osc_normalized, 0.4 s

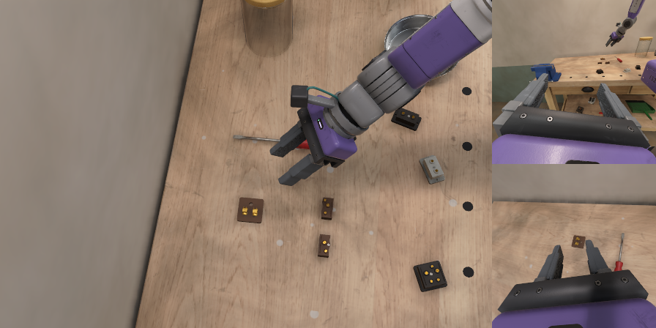R 157 -709 156, 34 -62 -71, -92 -37 -12, 44. L 410 48 217, 11 -99 -7, -96 -9 -28, 94. Camera 482 -663 970, -36 -12 -92, -14 99 -8

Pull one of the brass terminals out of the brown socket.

[0.144, -0.142, -0.317, 0.284, 0.155, -0.284, 0.31, 0.000, 0.000, 0.000, 0.000, 0.000, 0.000, -1.00]
